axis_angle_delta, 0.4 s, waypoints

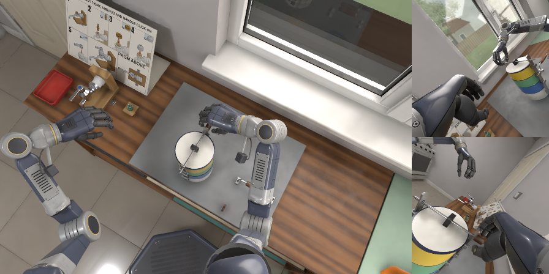R 512 -238 242, 22 31 -93, 58 72 38, 29, tips 15 25 125, 21 69 125, 4 69 125, -12 69 122, -28 71 109. L 531 84 306, 17 -42 -89, -35 82 -45, 29, tips 15 -25 124, 21 -69 126, 4 -69 125, -12 -70 121, -27 -71 109. Base. Camera 155 -157 1175, 33 -7 -94, -17 -99 1

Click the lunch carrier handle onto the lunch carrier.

right position: 0.1 -0.5 2.3; rotation: 0.01 0.04 -1.00 2.3; gripper: 2.9; thumb: 0.0 -0.1 0.0; index: 0.0 0.1 0.0; middle: 0.0 0.1 0.0; ring: 0.0 0.0 0.0; little: 0.0 0.1 0.0
left position: 0.0 0.0 0.0; gripper: 2.9; thumb: 0.0 0.0 0.0; middle: 0.0 0.0 0.0; ring: 0.0 0.0 0.0; little: 0.0 0.0 0.0
base: 0.0 0.0 0.0
